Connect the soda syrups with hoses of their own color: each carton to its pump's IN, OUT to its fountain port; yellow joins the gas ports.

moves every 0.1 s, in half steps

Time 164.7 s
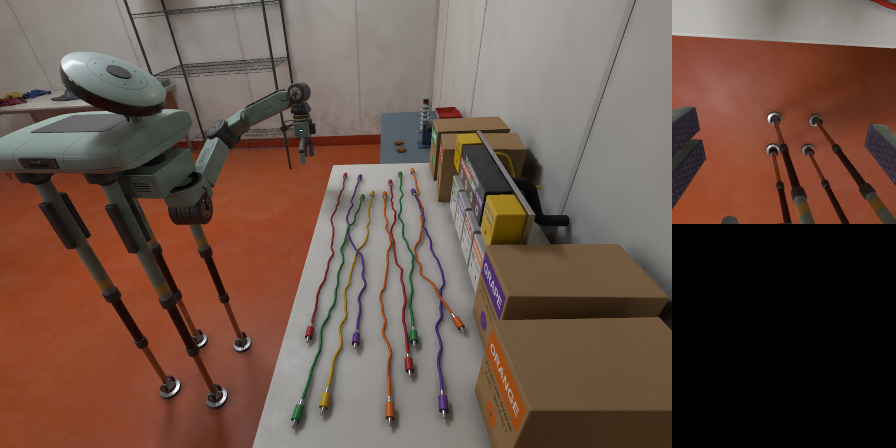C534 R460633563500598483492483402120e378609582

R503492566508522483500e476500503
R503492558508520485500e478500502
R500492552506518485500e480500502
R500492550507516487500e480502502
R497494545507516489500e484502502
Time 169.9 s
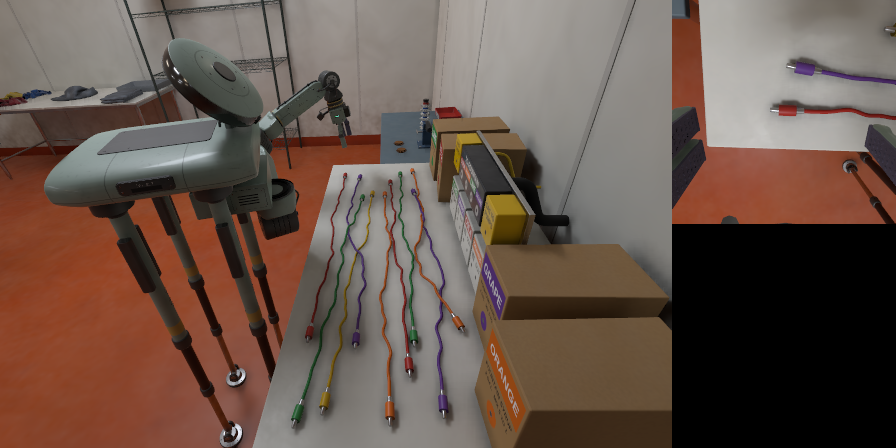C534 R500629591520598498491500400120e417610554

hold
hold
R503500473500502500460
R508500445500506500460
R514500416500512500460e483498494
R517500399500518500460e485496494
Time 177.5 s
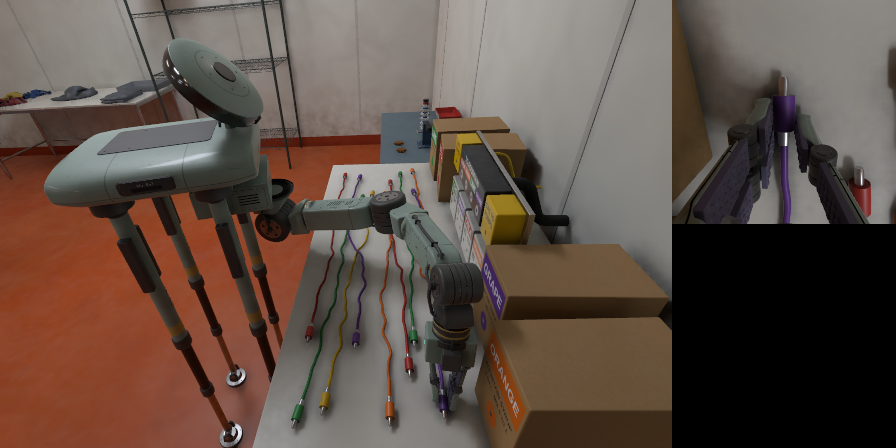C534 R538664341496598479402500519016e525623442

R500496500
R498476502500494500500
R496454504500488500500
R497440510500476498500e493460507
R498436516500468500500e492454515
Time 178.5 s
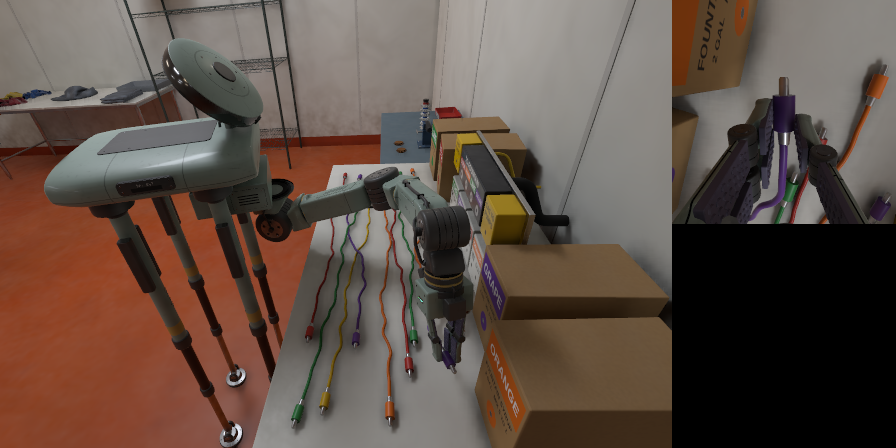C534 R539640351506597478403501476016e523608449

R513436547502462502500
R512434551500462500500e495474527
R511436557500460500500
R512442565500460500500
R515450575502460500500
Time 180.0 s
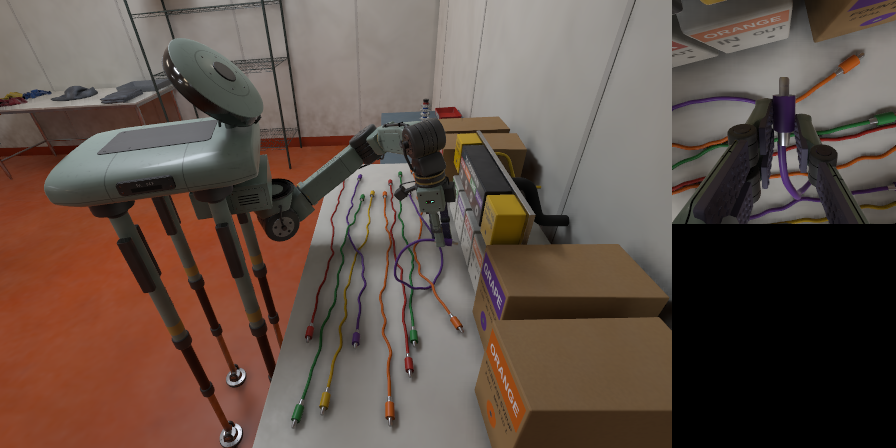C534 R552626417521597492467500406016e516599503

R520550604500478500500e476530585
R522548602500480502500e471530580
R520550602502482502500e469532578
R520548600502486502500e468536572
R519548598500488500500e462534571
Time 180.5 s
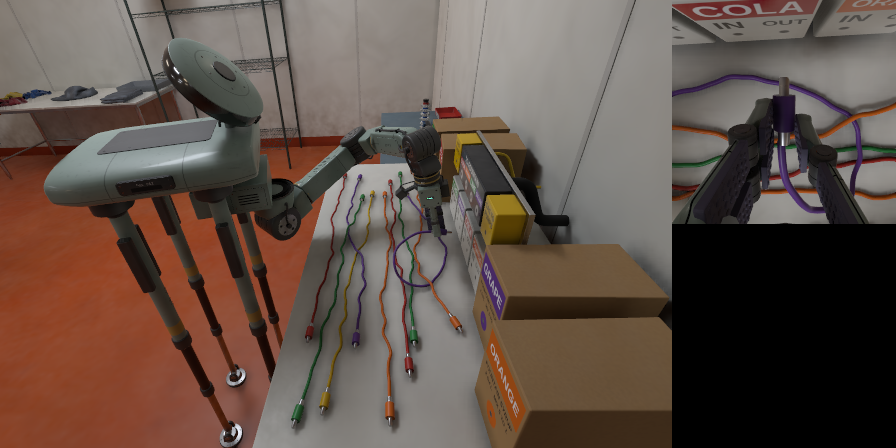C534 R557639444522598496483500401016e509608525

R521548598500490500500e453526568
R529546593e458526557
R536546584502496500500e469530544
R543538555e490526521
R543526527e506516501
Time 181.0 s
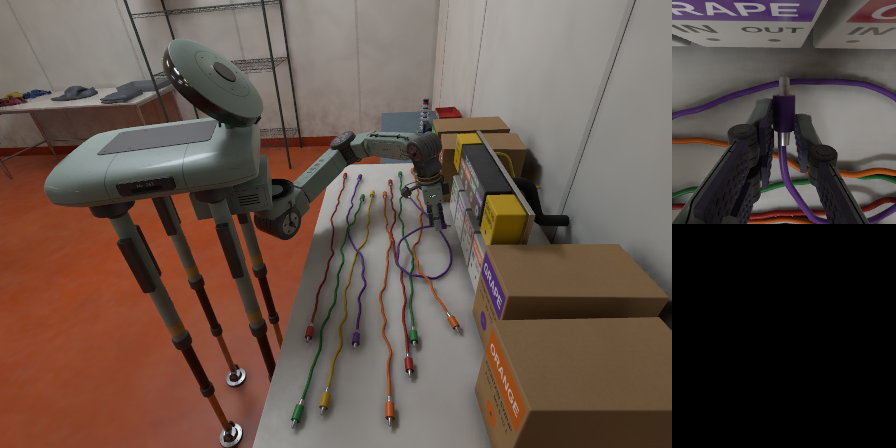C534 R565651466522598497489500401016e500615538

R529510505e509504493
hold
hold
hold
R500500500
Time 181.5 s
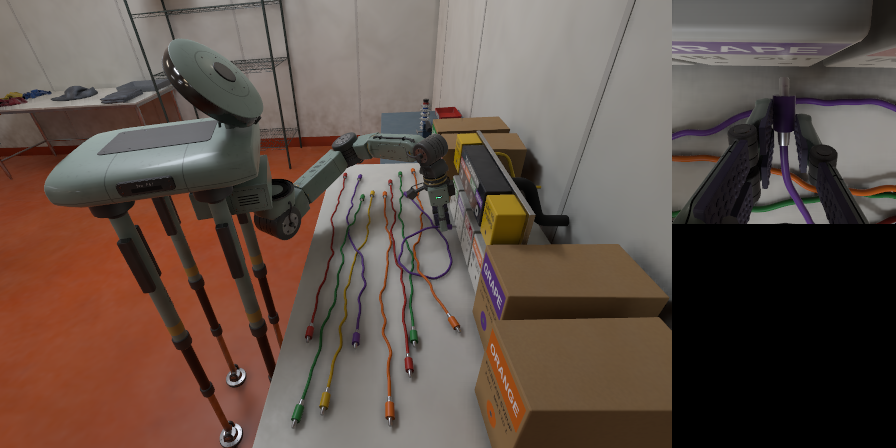C534 R569652467522597498489500401016e502616537

hold
hold
R502500500
R506500499
R512502499
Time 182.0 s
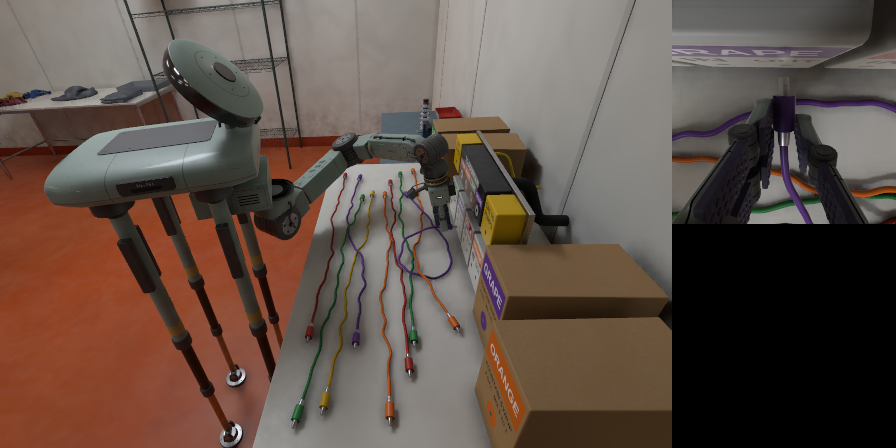C534 R569652467522598498489500401016e502616536

R520502498
R526502497500500498500
R518500496
R510500499
hold
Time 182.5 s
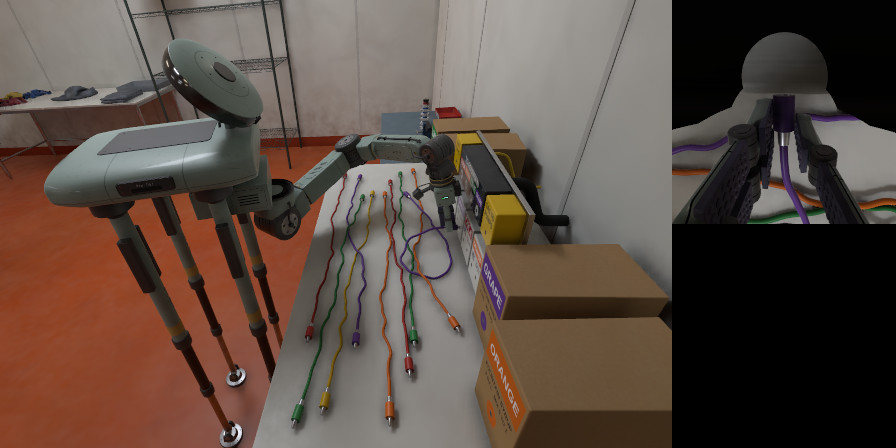C534 R573653466522598498489500401016e504616534

hold
R512500499500500496500
R520500498
R526500497497500494500
R530500497497500490500
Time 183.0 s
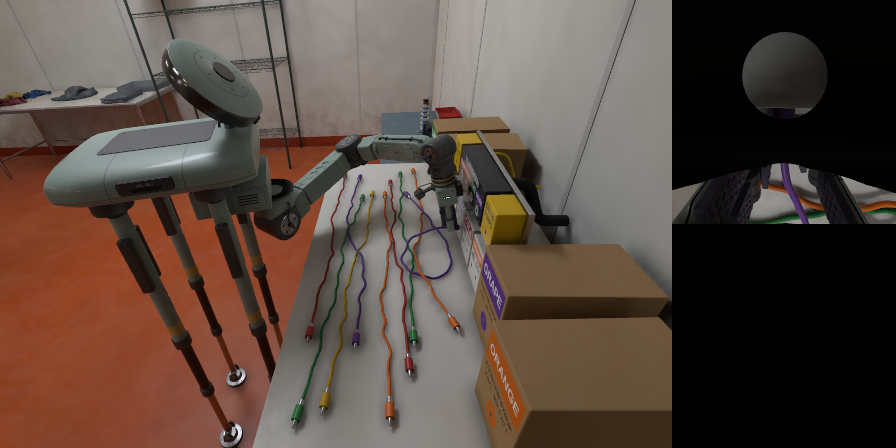C534 R574653466522598498489500401016e505617534

R528502495
R526502495
hold
R524502497
R516502498499500494500
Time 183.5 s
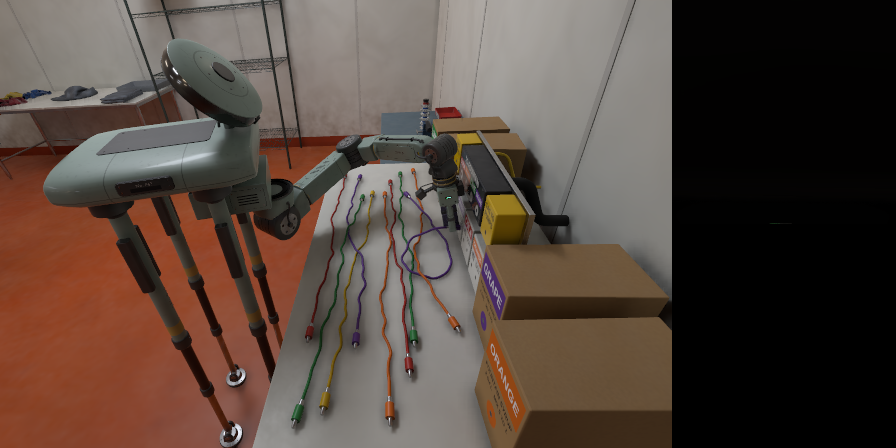C534 R575652466522597498489500401016e505617533

R508500499500500498500
R502500500500500500500
R498500500
R498500500500500500500
R498500500
Re496494502
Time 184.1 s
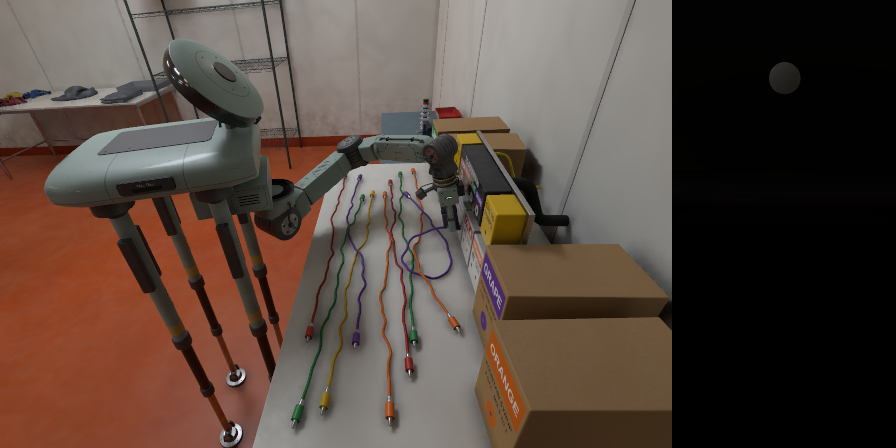C534 R575652466522597498489500401016e505617534

hold
hold
R498500500500500502511
R500500500
hold
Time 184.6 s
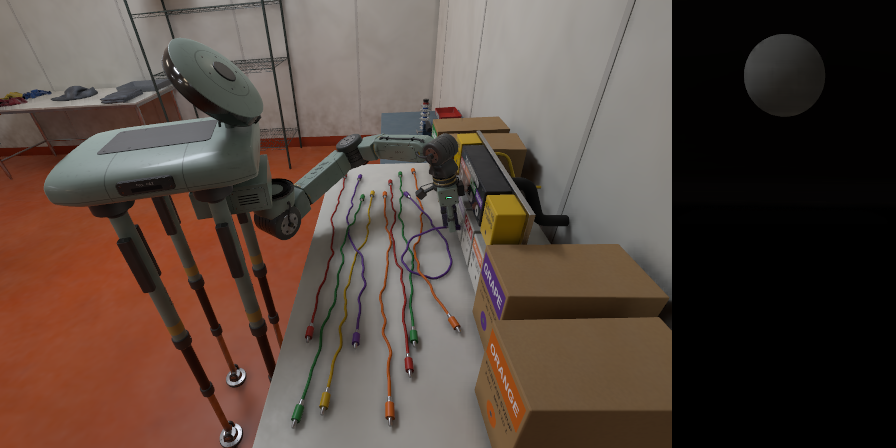C534 R575652466521598498489500401023e505616533

R500496502
R487482508500494498500
R474466519500488498500
R471464546500478498500
R476472575500468500500e452480534
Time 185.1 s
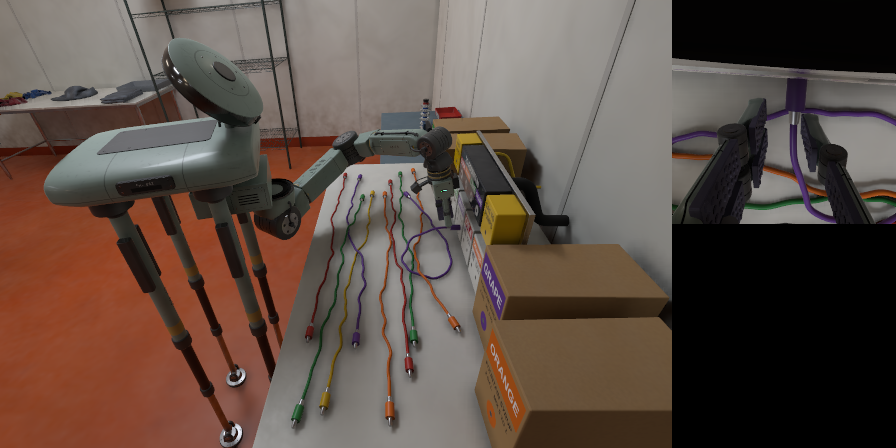C534 R571647470523597500497500400028e501614536

R487486594500462502500e448486538
R494494601500460502500e452494536
R499500601500460500500e457500531
R500504603500460500500e457500529
R500502601500462500500e461498525
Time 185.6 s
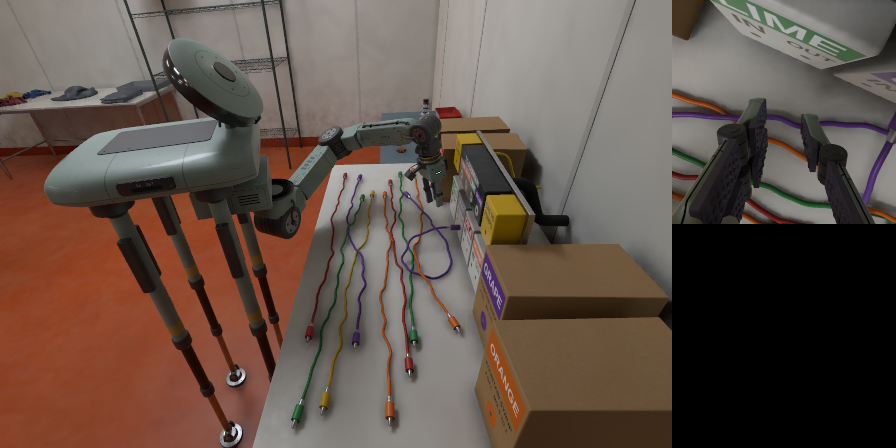C534 R569646495521597507532500405028e489612545

R500502601500462500500e464498520
R498502601500460500500e464500520
R492502602502460500500e464498518
R484502603502462500500e460498519
R478502605500460500500e458500519
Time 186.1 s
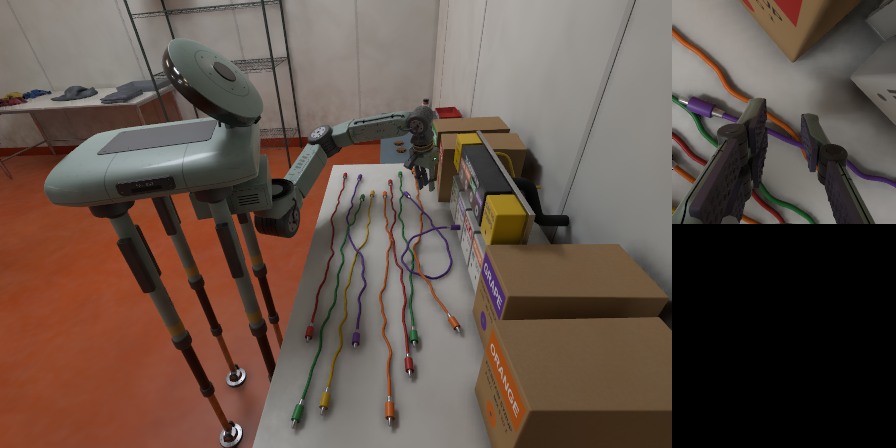C534 R568646521518597514562500421028e479612551

R486502604500460500500e467498514
R496502601500460502500
R504502602502460502500
R508502602502460500500
R510502602502460500500e506500497
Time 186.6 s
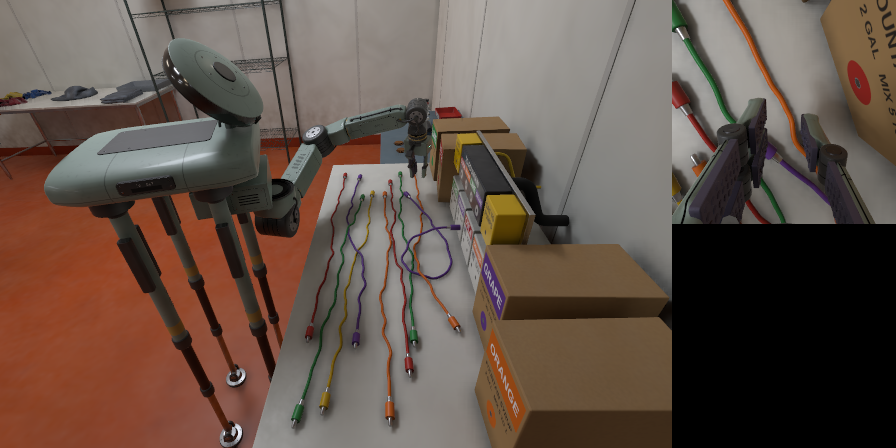C534 R566647548511598519585500448028e475613553

R512502601500460500500e513496492
R513502599500460500500e521498490
R515502599502462498500e529504489
R511504597502462498500e533502486
R506508590502466500500e534504484
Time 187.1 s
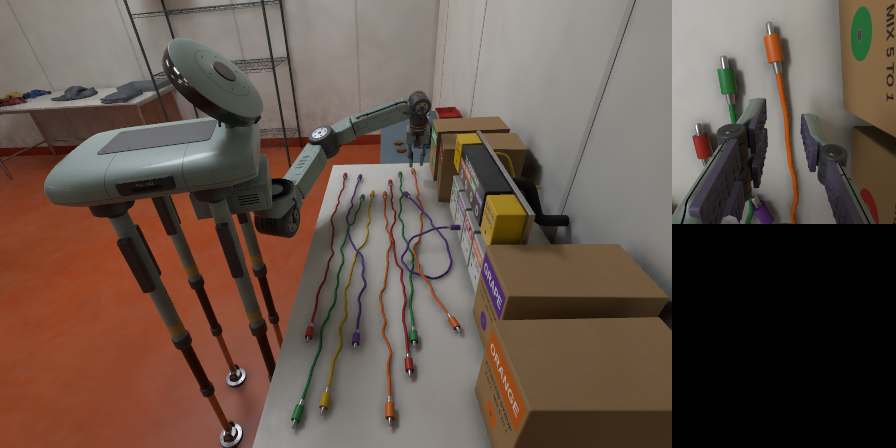C534 R569647574504598520598500481028e481613550

R503514576502472500500e529508489
R502518556502482500500e519508492
R501514530e508506497
hold
hold
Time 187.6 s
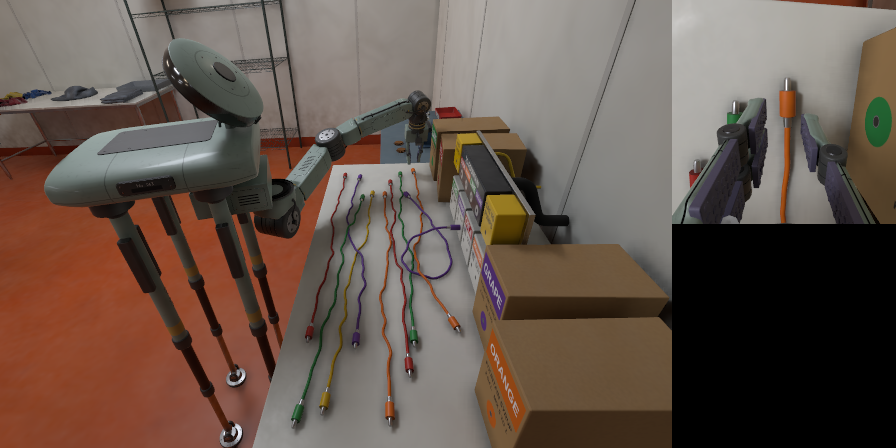C534 R569650586501598521600500495028e485614548

hold
R504518500
R506536501
R506554501
R504556500
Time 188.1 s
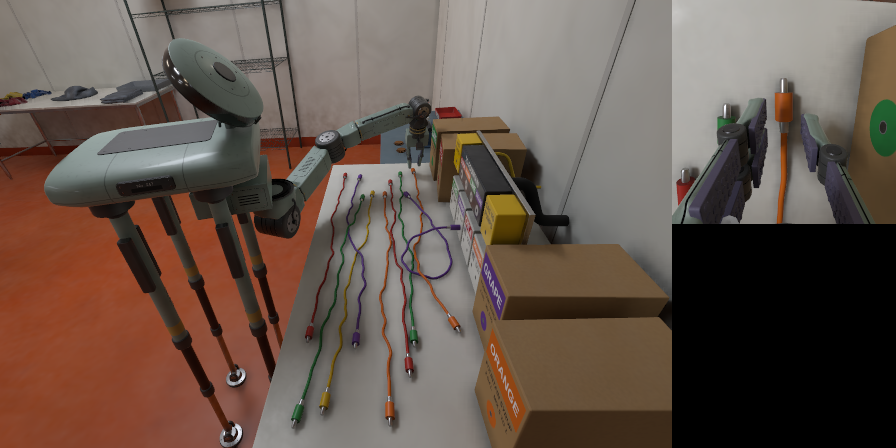C534 R570656586501598522600500495028e485618549

R502548500
R502532500
R500516500
hold
hold
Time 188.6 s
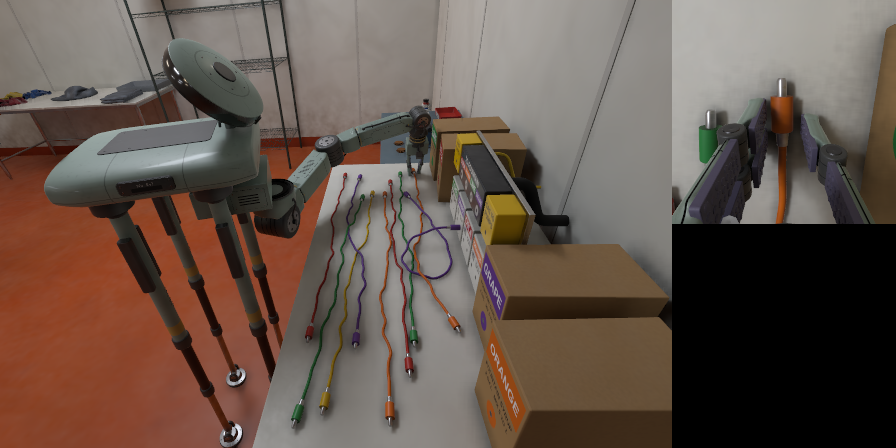C534 R571664586501598522600500495028e484622551

R500500500500500500472
hold
hold
hold
hold
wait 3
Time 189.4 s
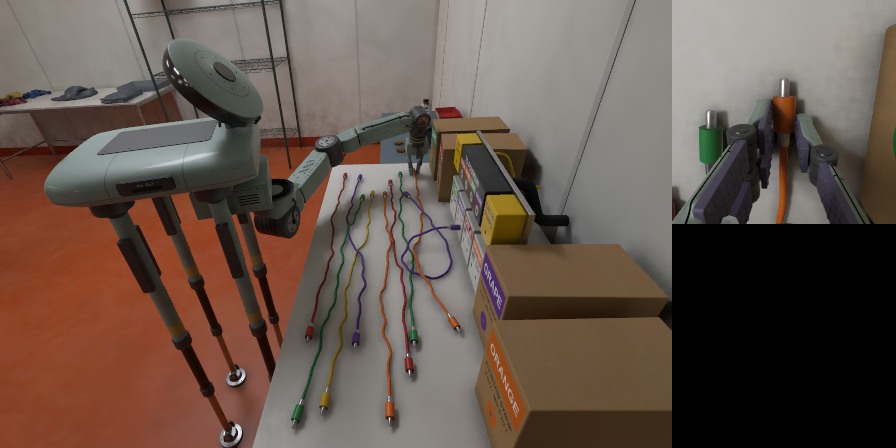C534 R571664586501598522600500495017e484622551

hold
hold
hold
hold
hold
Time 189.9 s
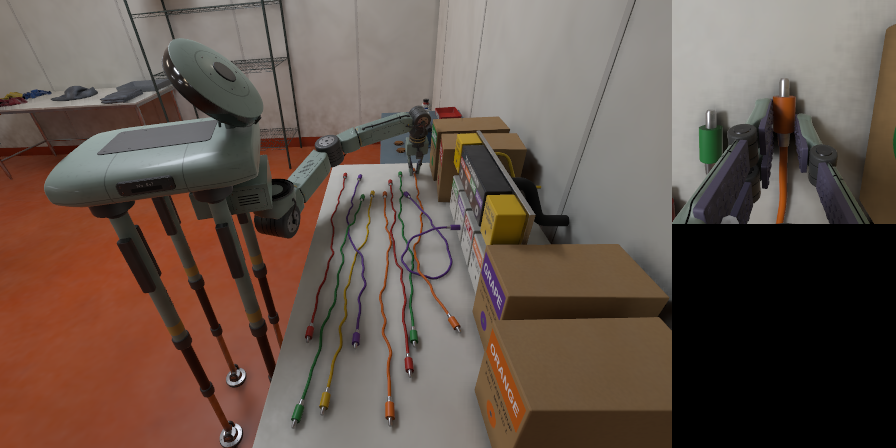C534 R571664586501598522600500495016e484622551

hold
R500496500500502500500
R500474498500506500500
R499450494500512500500e495472493
R498432484500524500500e491462493
R497424472500534500500e487464495
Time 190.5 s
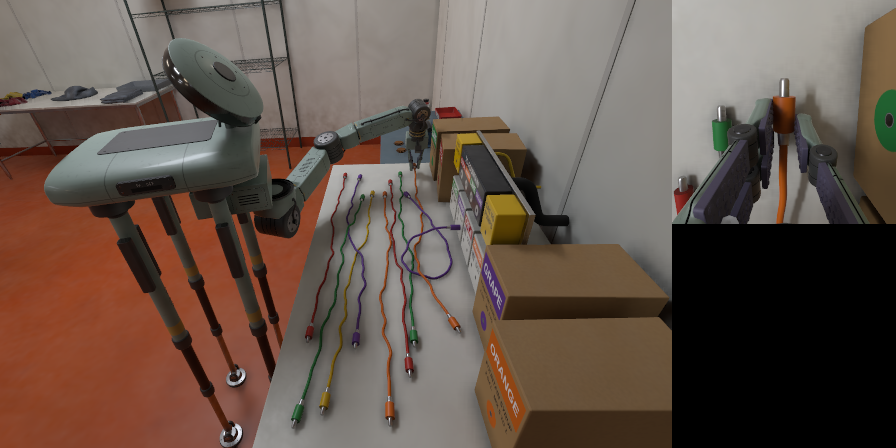C534 R570655585503598522599500485016e483617550

R495426458500538500500e484468498
R494428450500540500500e479466496
R493428440500540500500e479464496
R495430436498540500500e483468494
R494432434498540500500e487468491
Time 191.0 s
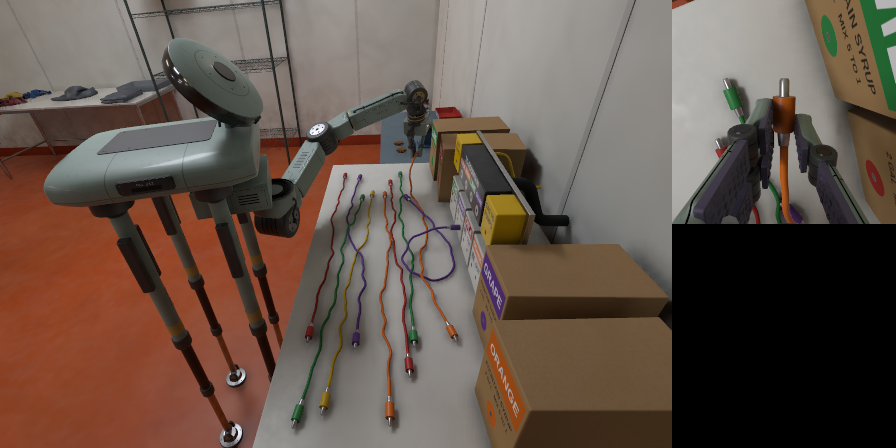C534 R569636571511597520588500452016e478608549

R494430430498540502500
R493430420500542500500
R492436410500542500500
R491456402500540500500e495480493
R492470392498540502500e497484492
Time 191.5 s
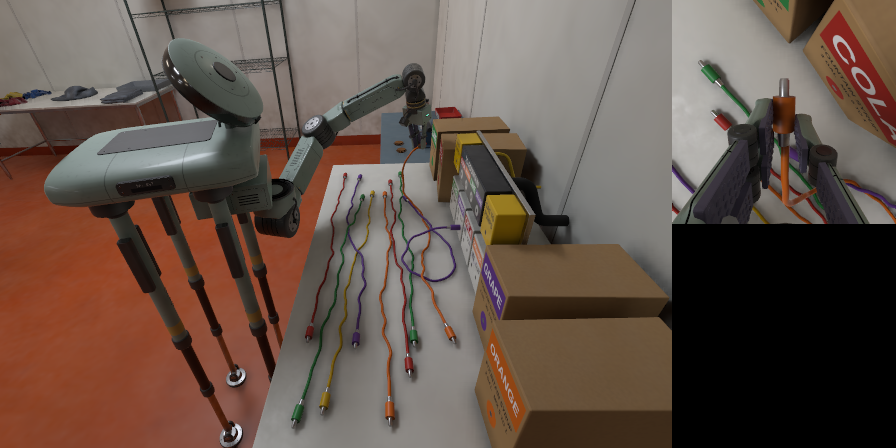C534 R567620550517597515564500424016e476602547

R491484386498538502500e501490494
R491496384498536500500e506500497
R491502384498534500500e512502497
R490504380498534500500e519500492
R490510380498532502500e523502489
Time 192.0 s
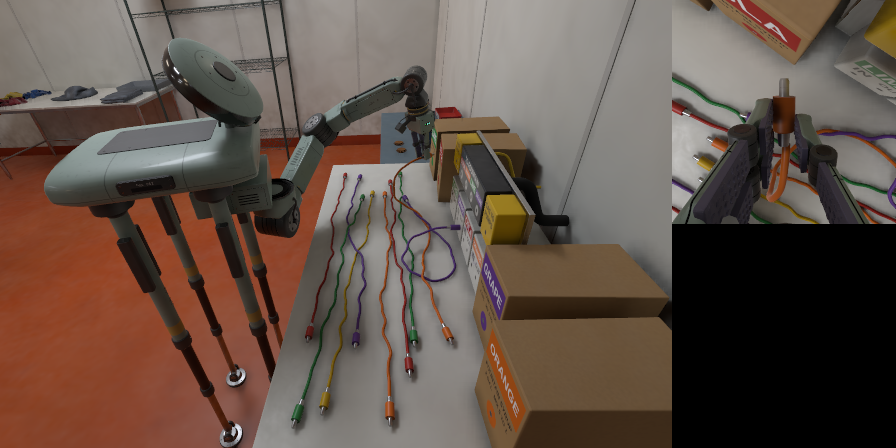C534 R565619520521597509537500407016e478600546

R490518382498530500500e527506489
R491528388498526500500e531508488
R491534388498526500500e535508486
R491538390500524500500e536508484
R491540388500522500500e542508479
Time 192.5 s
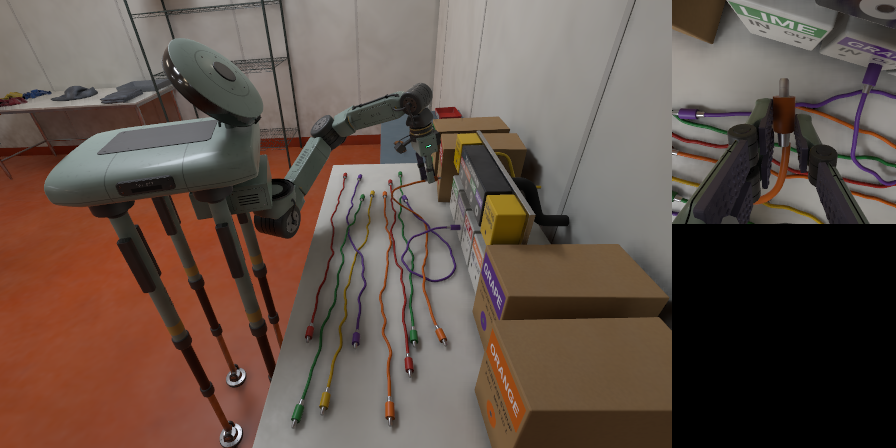C534 R562626490522597504513501401016e485602542

R491542390498520500500e543508475
R492542392498518502500e545506471
R492542392498516500500e548504464
R491540386498514500500e552502458
R491540390498512500500e551502454
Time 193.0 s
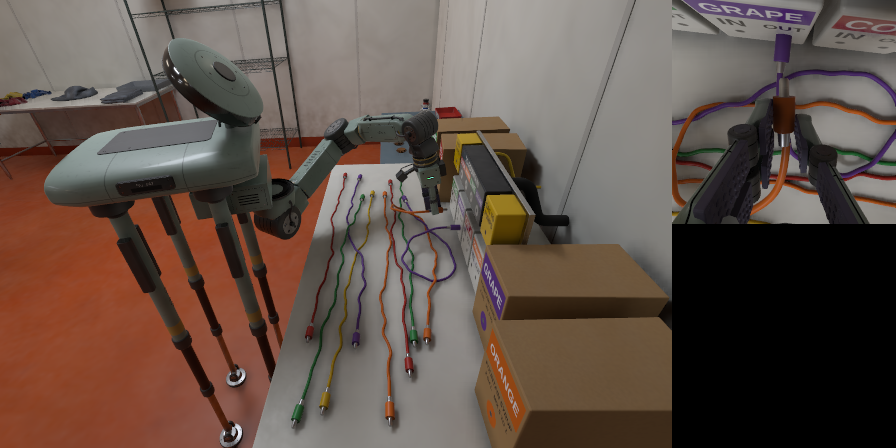C534 R560636462522598500498501400016e497603534

R491542388498512500500e562518447
R492540392500508500500e568532444
R494540392500506500500e565526434
R502540395500506498500e554512429
R511540404e545508432
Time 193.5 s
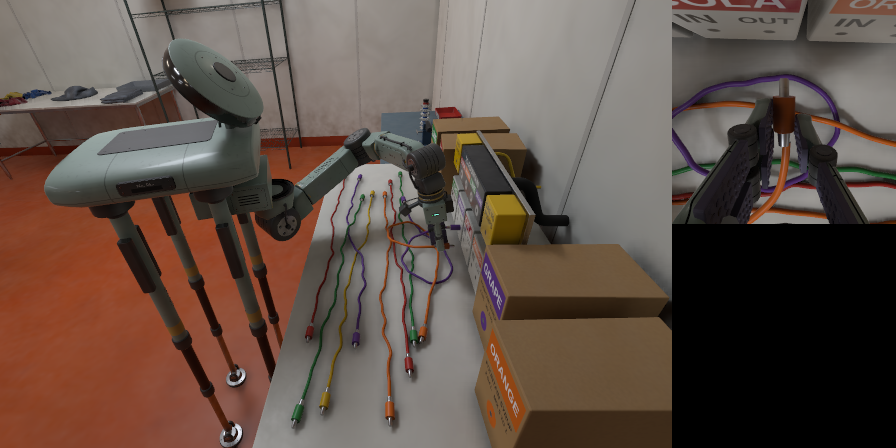C534 R558647434522598499490501401016e514607517

R524532433e534510448
R536524462498500500500e524510463
R527510487
R512504497
hold
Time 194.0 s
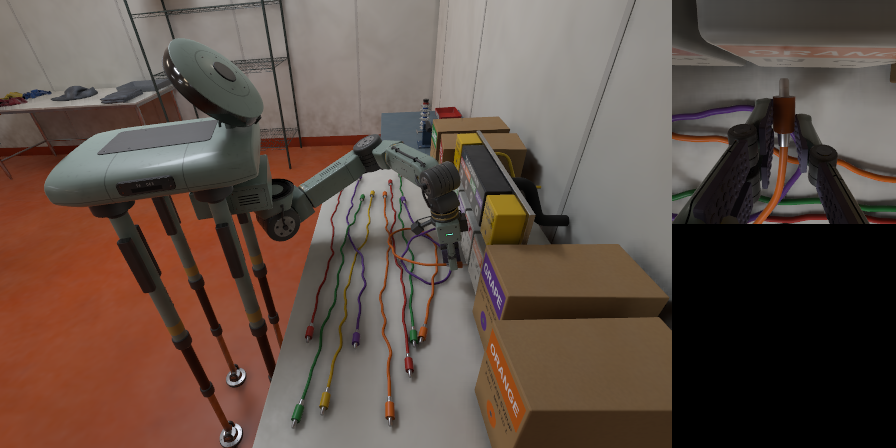C534 R564653424522598498489500401016e519609508

hold
hold
hold
hold
R506498499
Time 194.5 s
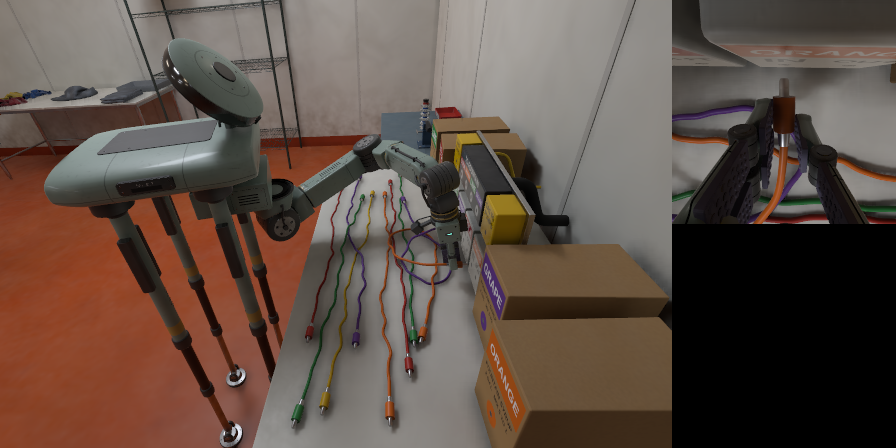C534 R564652424522598498489500401016e519609508

R514498498
R524500497
R526502497500500498500
R518500498
hold
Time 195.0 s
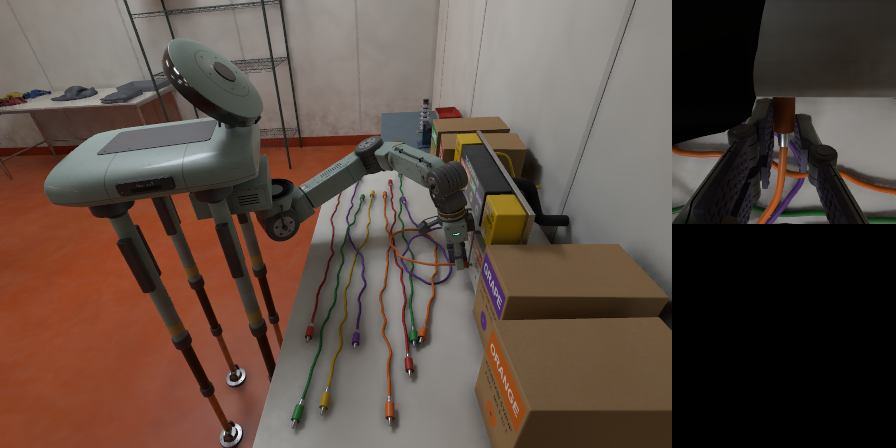C534 R568652423522598498489500401016e520610506

hold
hold
R512500501500500496500
R520500500499500494500
R526500499499498492500
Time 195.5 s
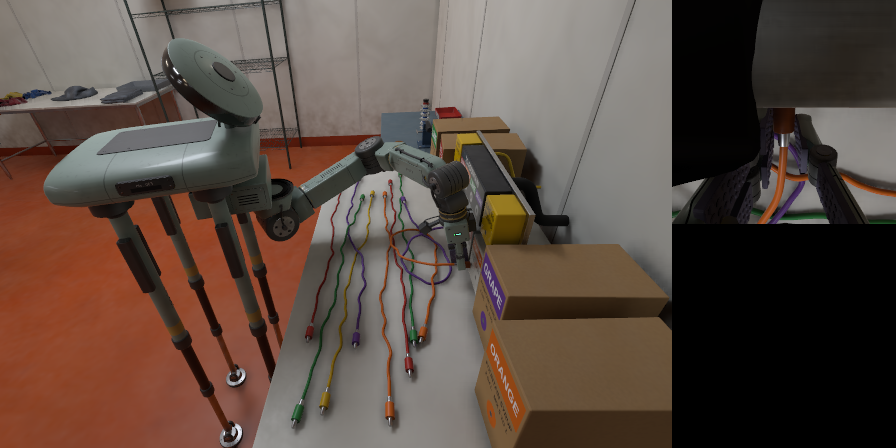C534 R569652423522597498488500401016e521610506

R532500498499498490500
R528500501
R528500501
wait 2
R518500500497500494500
R510498501498500498500
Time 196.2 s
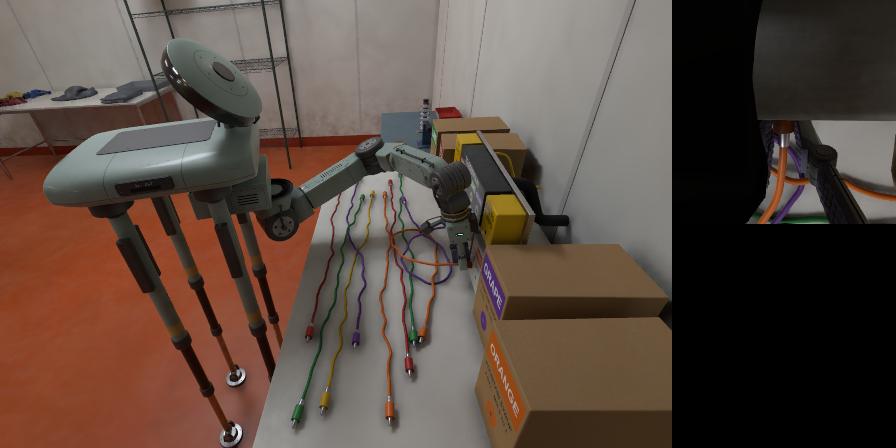C534 R570652423522597498489500401016e521610506

R504498500500500500500
R500498500
hold
hold
R502500500500500500511
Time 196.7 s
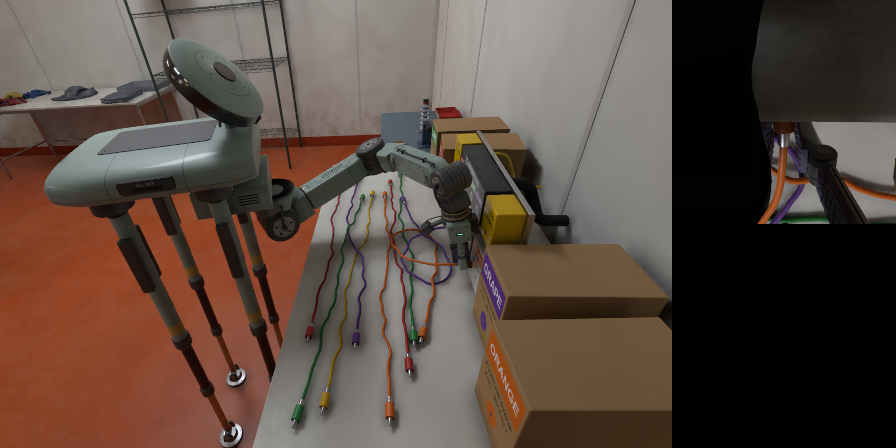C534 R570652423522598498489500401016e521610506

hold
hold
R498496502
R485482508500496500500e489482507
R472466519500492500500
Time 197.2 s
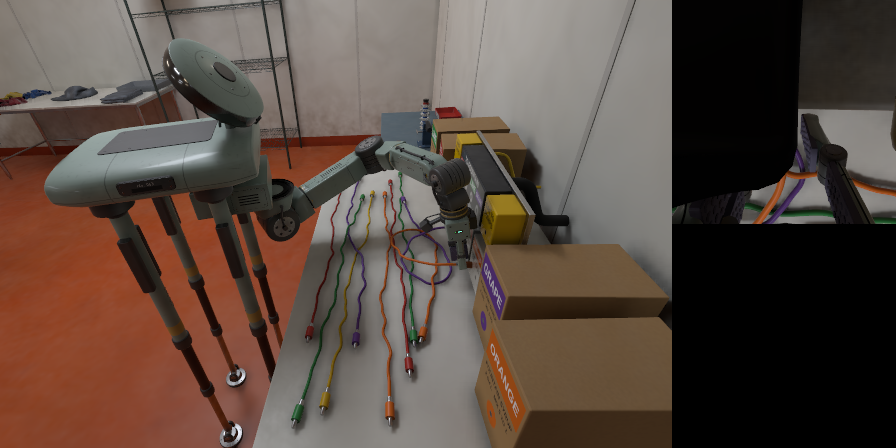C534 R568650424522598498490500400028e520609506

R468464550500484500500
R471470582500474500500
R482486605500468500500e452488576
R489496614500468500500e448492576
R493502618500466502500e444498575
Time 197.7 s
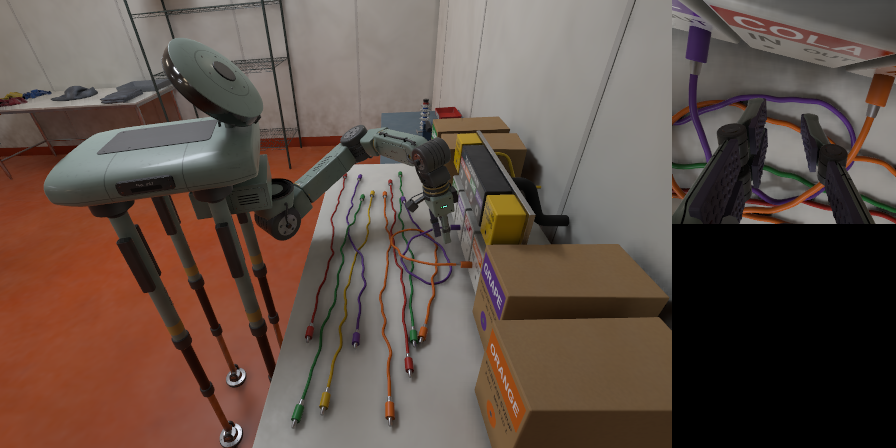C534 R563645447522597503514500401028e510605522

R493502614500468502500e445502567
R493502616500468502500e445504563
R493500614500468500500e444506559
R493502616502466500500e442506555
R495502615502466500500e441504549
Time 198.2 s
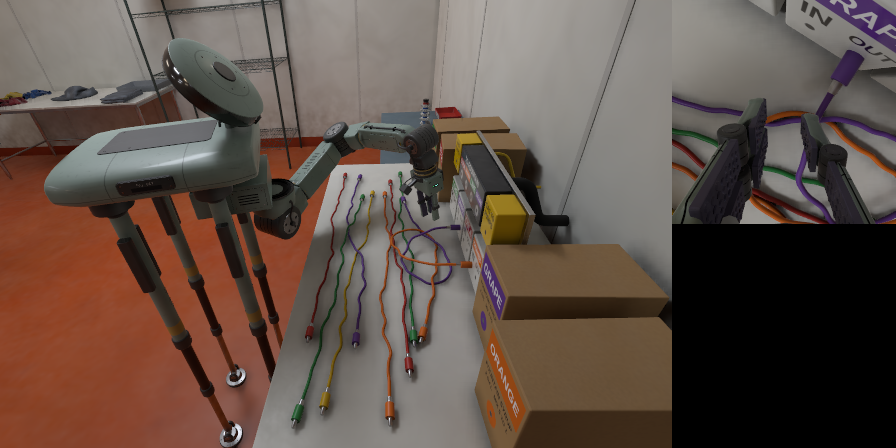C534 R561646476520597509542500409028e495607538

R495502613500468502500e443504543
R493502616500468502500
R493502614500468500500
R495502615502466500500e447506532
R495502613502466500500e451502526
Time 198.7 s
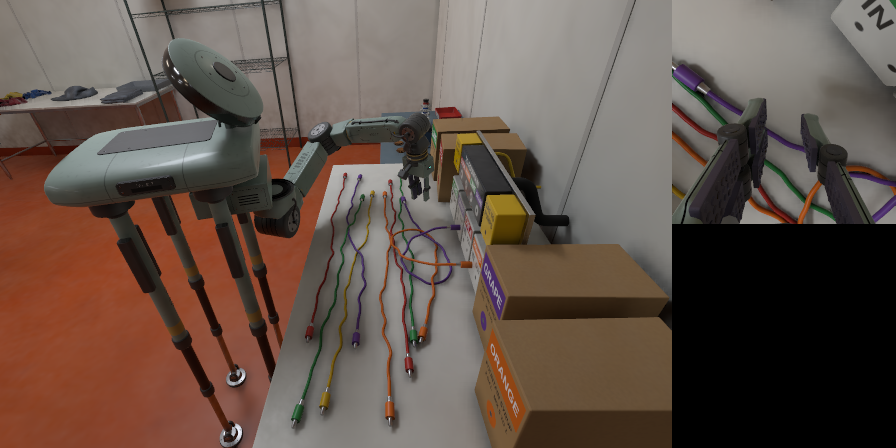C534 R560646506516598514566500425028e480609549

R495502613502468500500e454502521
R493502614500468500500e458504519
R493502616500468500500e462504516
R495500611502468500500e467504514
R495502613502468500500e473504511
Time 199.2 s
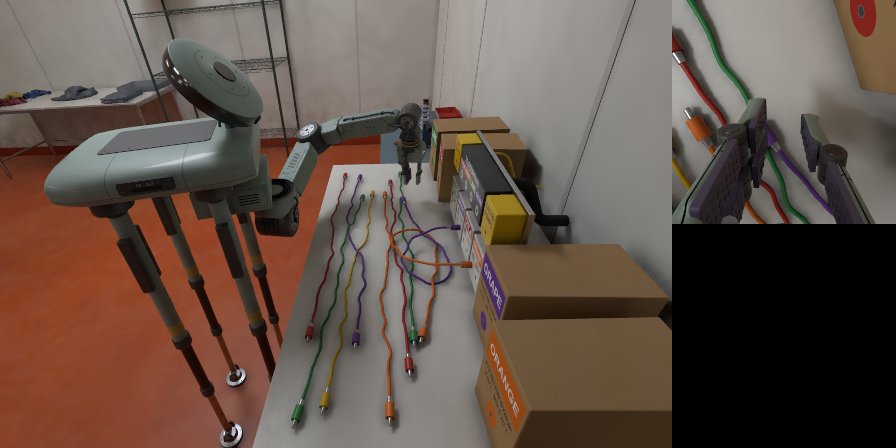C534 R558646535512598518585500447028e470610554

R495502611500468500500e479504508
R493502616500468500500e483504506
R495500613502468500500e490502503
R495502613502468500500e496502502
R494504609502468500500e502504502
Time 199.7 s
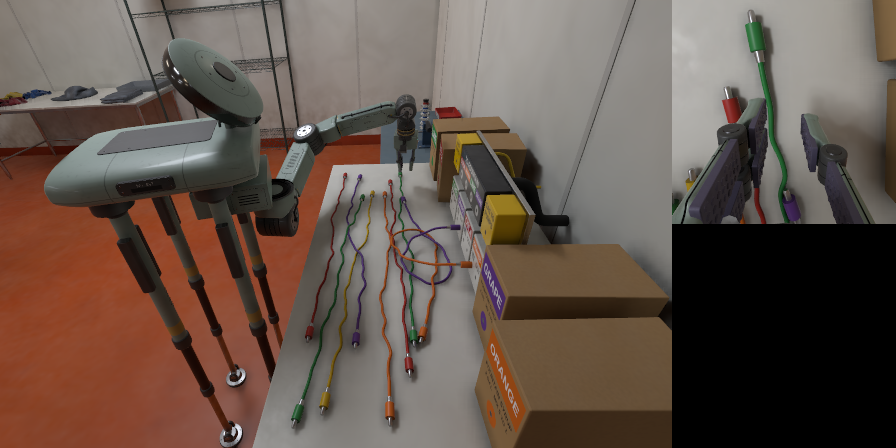C534 R557647565506598520596500474028e466611555

R494510603502470500500e506506501
R495514583502478500500
R498516557502488500500
R499512528
hold
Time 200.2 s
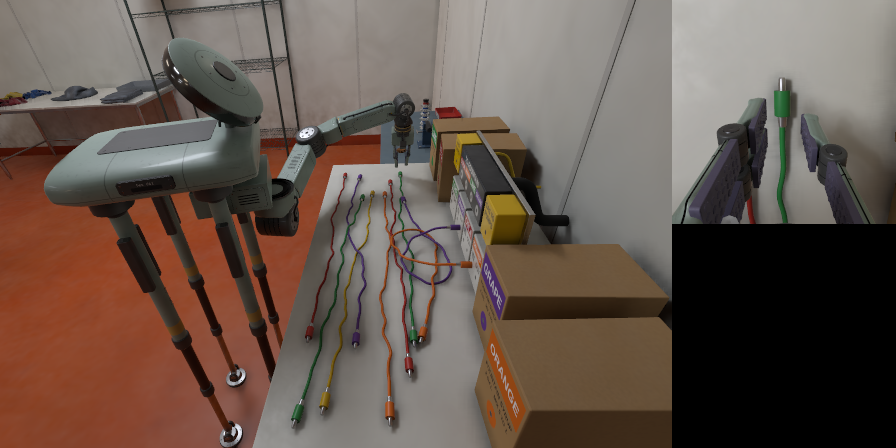C534 R556650581503598521599500487028e468614556

R500500500
hold
R500502500
R500518500500498500500
R500536502
R500552502500498500500
